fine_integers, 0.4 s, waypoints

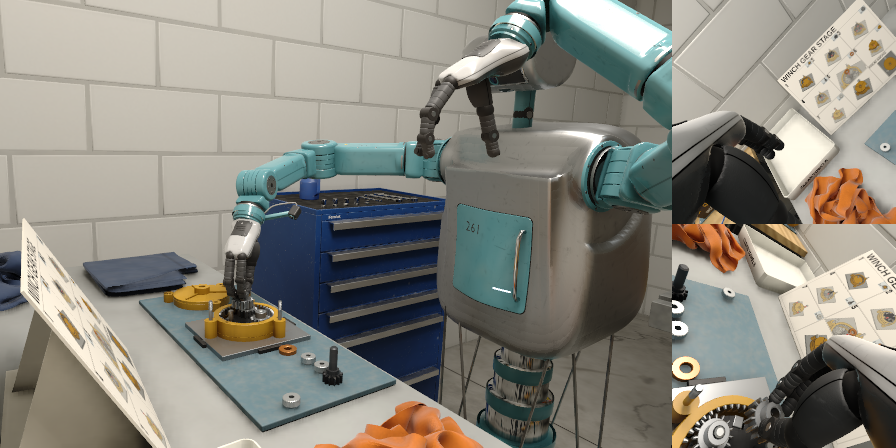R 592 -193 914, 0 0 -100, 68 73 0, 14, tips 16 30 124, 21 60 126, 4 58 125. L 446 219 1212, 0 0 -100, -100 0 0, 96, tips 15 12 123, 21 -106 124, 4 -106 125. Base. Camera 903 709 1226, -49 -85 -18, -87 49 4
59228,-19275,91439,-11497,-29198,4,1386,1587,2990,12445,2080,5972,12561,443,5779,12535,44632,21948,121203,22203,-22215,5,9600,1518,1200,12309,2118,-10567,12423,410,-10621,12529,0,0,0

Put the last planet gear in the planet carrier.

60690,-21775,90489,-11884,-29097,66,30,1716,4370,12070,2027,5138,12302,427,5362,12343,44583,21946,121250,22215,-22209,-4,9600,1518,1200,12309,2118,-10567,12423,410,-10621,12529,-34,-31,-1
